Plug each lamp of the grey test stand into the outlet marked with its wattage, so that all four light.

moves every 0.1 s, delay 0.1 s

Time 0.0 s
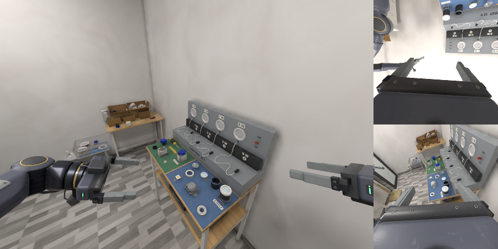C525 R579567319449543574586520548110e563554213 L462578321592531526475494597110e418544230

hold
B501501498
B504505491
B507511482
B511516474
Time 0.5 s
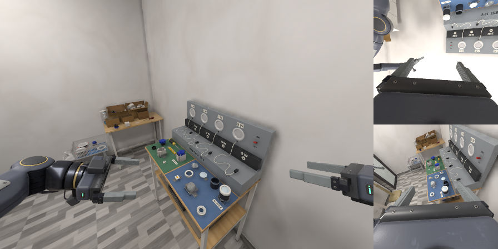C525 R579567319448542574586520548110e564554214 L462578321592531526475494597110e418544230

L498500500 B515521466
B519526456
B522530448
R498499500 B526534442
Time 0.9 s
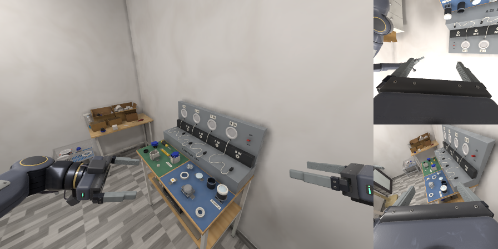C525 R579567319449543574586520548110e565554214 L462578321592531526475494597110e420544228

B529538434
B531540430
B533543425
B536545421
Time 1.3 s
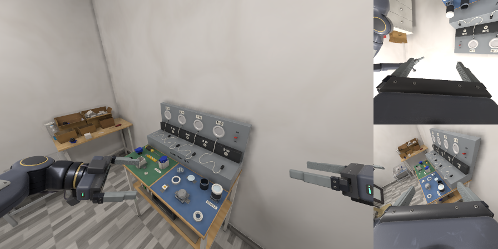C525 R579567319449543574586520548110e566554214 L462578321592531526475494597110e421544227

B537547417
B538549415
B539550414
B539549414
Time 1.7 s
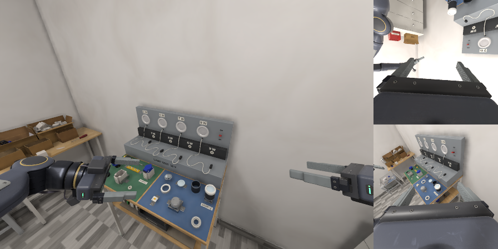C525 R579567319448542574586520548110e567554215 L462578321592531526475494597110e421544227

B538547417
B537546419
B536546419
B533543425
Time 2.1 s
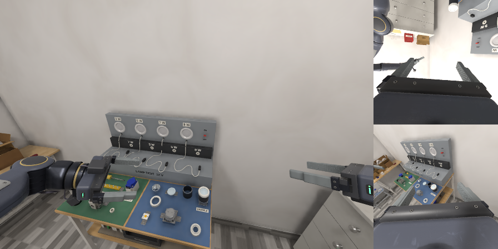C525 R579567319449543574586520548110e567554214 L462578321592531526475494597110e421544227

B532542428
B529538434
B526535440
B523531447
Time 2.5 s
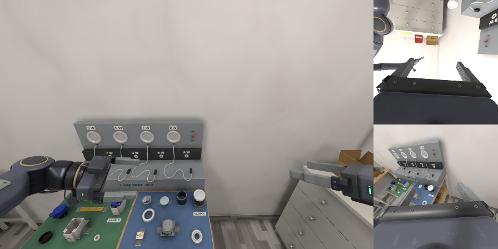C525 R579567319449543574586520548110e566554214 L462578321592531526475494597110e421544228

B519526456
B516521463
B513517471
B509512480
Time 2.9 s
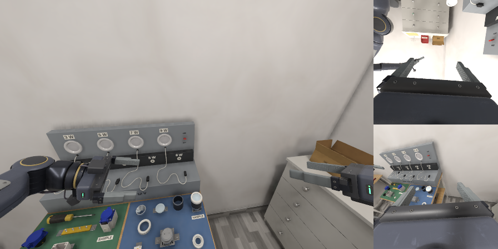C525 R579567319449543574586520548110e565554214 L462578321592531526475494597110e420544229

B504507489
hold
hold
hold
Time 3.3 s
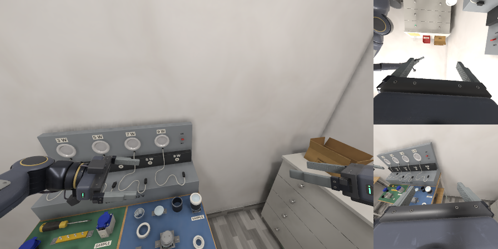C525 R579567319449543574586520548110e564554213 L462578321592531526475494597110e418544231

hold
hold
L502505504501502503460
L505511509502504508460
L509520517503507514460
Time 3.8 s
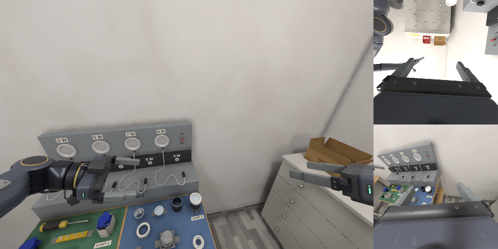C525 R579567319449543574586520548110e563554214 L462578322591532525476493597110e418544232

L511528523505509520500
L513533527506511524500
L513533529508513525460
L512533529509514524460
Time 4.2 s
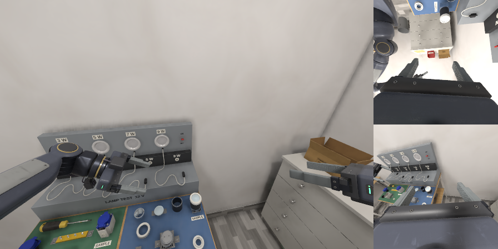C525 R579567319449543574586520548110e563554213 L466589331583554516492483598081e417544244

L512531528509514523463
L512530528510514523500
L512528529511515522500
L512528530511516522500
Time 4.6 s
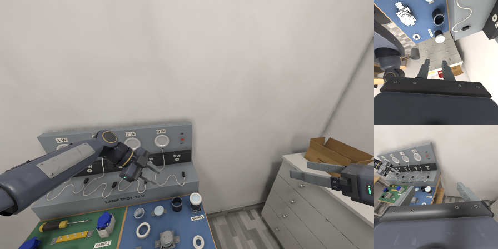C525 R579567319449543574586520547110e563554213 L471603343562578509520472594030e419546261

L511526528511516521500
L512524528512516521500
L512523530512517521500
L513522530512517520500
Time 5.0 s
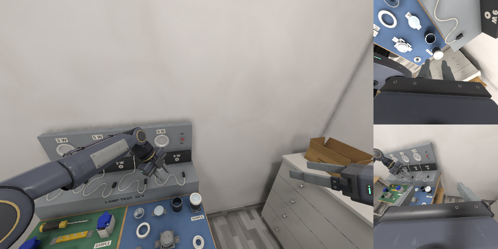C525 R579567319449543574586520547110e563554213 L477614355538592511551469580030e428549276

L514521529513518519500
L515519529513518519500
L516518529513518519500
L517517528513519518500
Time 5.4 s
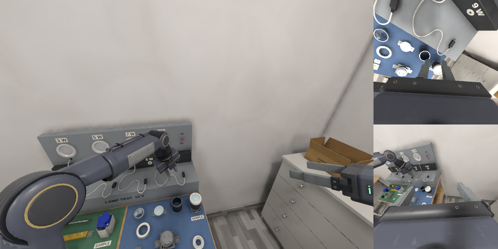C525 R579567319449543574586520547110e563554213 L482623368515597521577476559030e440553287

L518517528513519518500
L518515527513518517500
L517512524512517515500
L513508517509513512500
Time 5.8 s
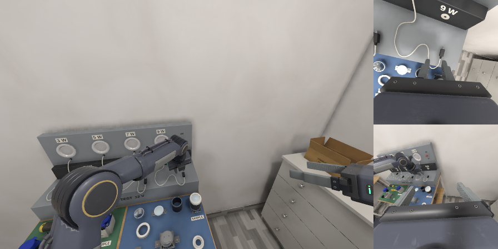C525 R579567319449543574586520547110e563554213 L490630380498593536594490532030e452558293

L509505511506509508500
L503502505
hold
L499499499
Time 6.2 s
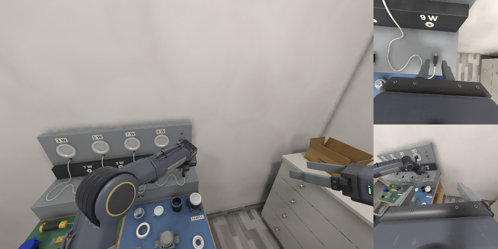C525 R579567319449543574586520548110e563554213 L494633386492589545598500518030e458561296

L500499498500500500500
L500501499
L499508500
L498516502500499500500
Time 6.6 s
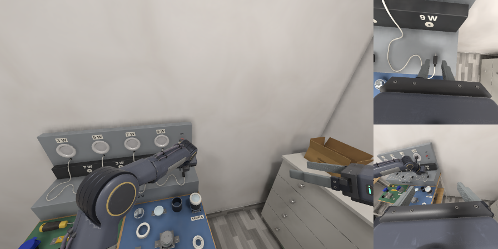C525 R579567319449543574586520548110e563554213 L494633386492589545598500518030e458561296

L498523503
L498526504500499500500
L498523503
L498516502
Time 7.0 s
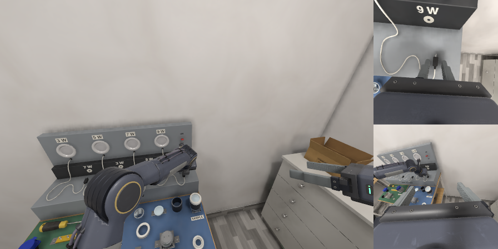C525 R579567319449543574586520548110e563554213 L494642388491589545598501519030e460564299

L499507501
L499502499
hold
L499498499501500500470
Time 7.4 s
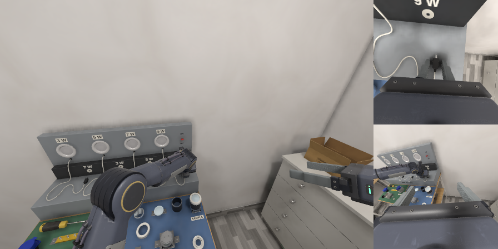C525 R579567319449543574586520548110e563554213 L494647388491589545598500519030e461566300

hold
hold
hold
hold
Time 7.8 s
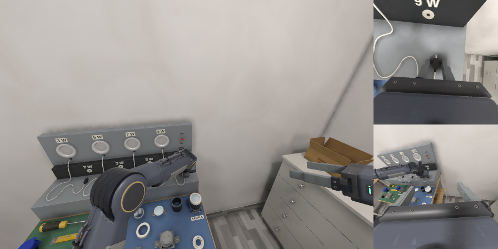C525 R579567319449543574586520548110e563554213 L494647389491589545598500519030e461565300

hold
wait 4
L499499498
L498498498
hold
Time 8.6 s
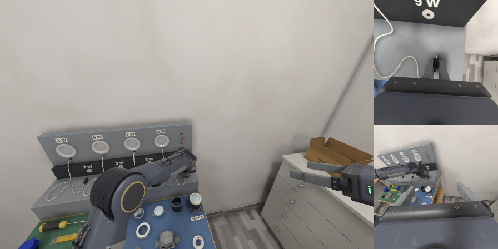C525 R579567319449543574586520548110e563554213 L494647388491589545598500519014e461565300

L499499499
hold
L499498499
L499491499
L497484501
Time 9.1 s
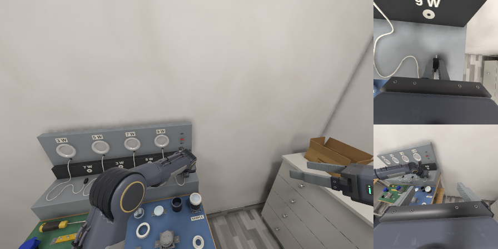C525 R579567319449543574586520548110e563554213 L493646388491589545598500519014e461565300

L488482509499500499500
L478485518
L478491521
L486495519499500500500
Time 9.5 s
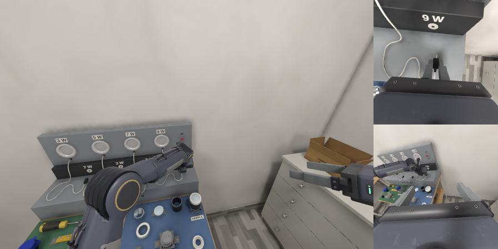C525 R579567319448543574586520548110e563554213 L489640392491589545598500519014e457565301

L492497518
L495498517
L495499515
L497499512501500500500
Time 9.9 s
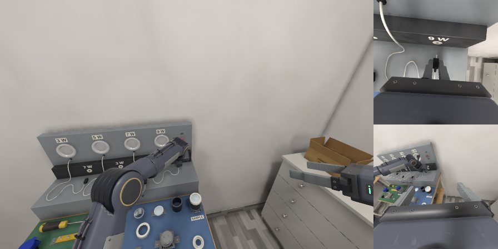C525 R579567319449543574586520548110e563554213 L485639400491590543598500519014e457571306

L498499507
hold
hold
hold
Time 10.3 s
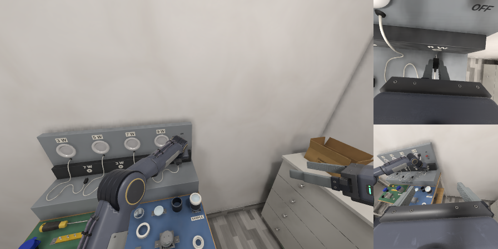C525 R579567319449543574586520548110e563554213 L484639404491589544598500519014e457574308

L499499501
L498499503
L498499505
L498499507
L498500507
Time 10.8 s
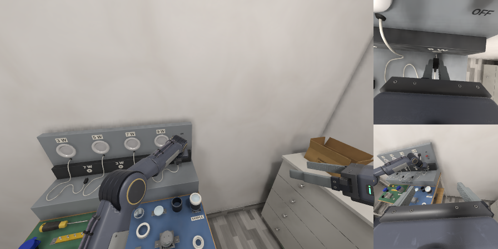C525 R579567319449543574586520548110e563554213 L484639406491589544598500519014e457575309

L498499507
L498498507500500500500
L497498508
L497498509
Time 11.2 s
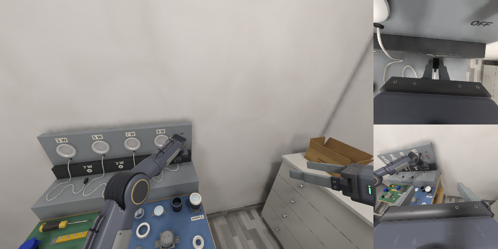C525 R579567319449543574586520548110e563554213 L484639409491590543598500519014e458579311

L497499510
L497499509
L497499508
L497499505
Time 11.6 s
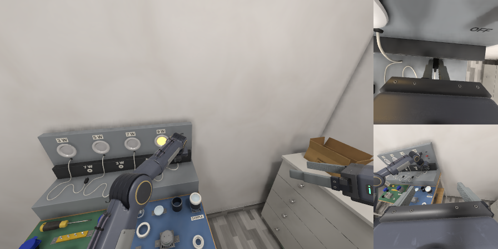C525 R579567319449542574586520548110e563554214 L483639410491591542598501519014e459583314

L498498501
L499498498
L499498496
hold
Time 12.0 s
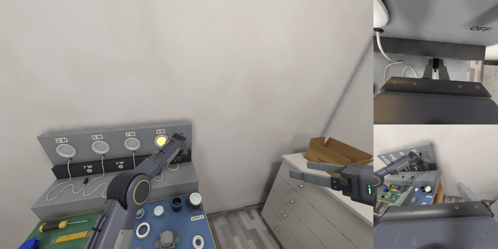C525 R579567319449543574586520548110e563554213 L483639409491590543598500519014e459580312

hold
hold
L500498496499500500516
hold
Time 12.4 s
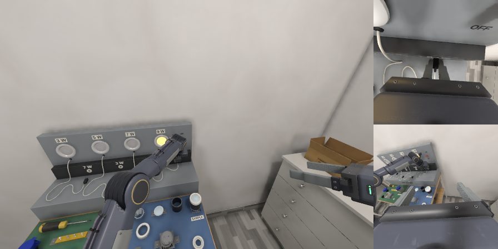C525 R579567319449543574586520548110e563554213 L483639409491589544598500519014e458579311

hold
hold
hold
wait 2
L499498497
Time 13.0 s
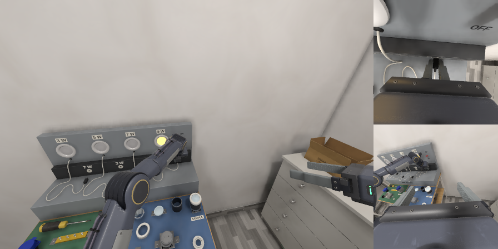C525 R579567319449543574586520548110e563555213 L483639409492590544598500519019e458579311

hold
hold
L500495498
L500486496
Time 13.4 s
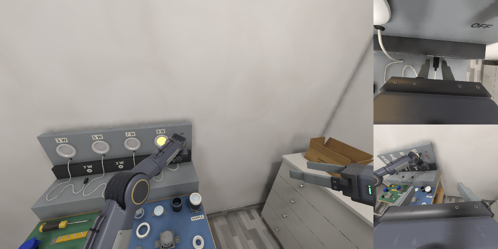C525 R579567319449543574586520548110e563554213 L483639409491590543598500519030e458579311

L497480486
L492481470500501500500
L483485457500502500500
L474489453499503499500
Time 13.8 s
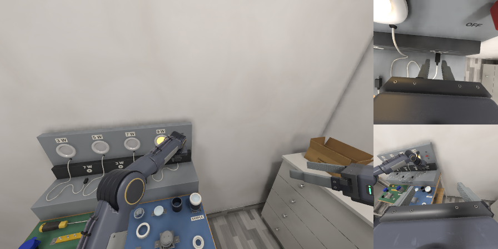C525 R579567319448543574586520548110e563554213 L482633403492590543598500518030e456571306

L462494459499503499500
L452498471499502500500
L446500479
L444501483499501500500e464491481
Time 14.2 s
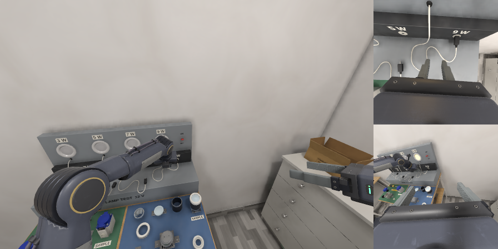C525 R579567319448543574586520548110e563554213 L468630387494590543599500515030e442557292

L444501483499502500500e464493481
L444500483499502500500
L445500483
L443500483499501500500
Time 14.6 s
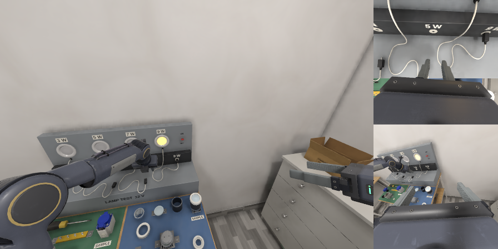C525 R579567319448543574586520548110e563554213 L445631380495590543599500512030e428553283

L444500484499502500500
L445500484
L446502484499501500500
L449504485499501500500
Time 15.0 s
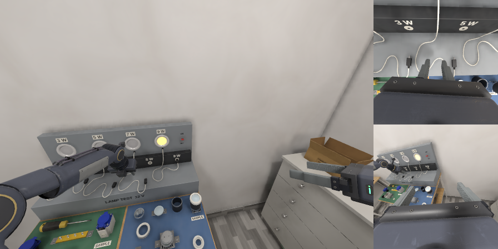C525 R579567319448543574586520548110e564554213 L421631373496591542599500510030e417552275

L456506488500501500500
L468508492500501500500
L482506495
L493503498
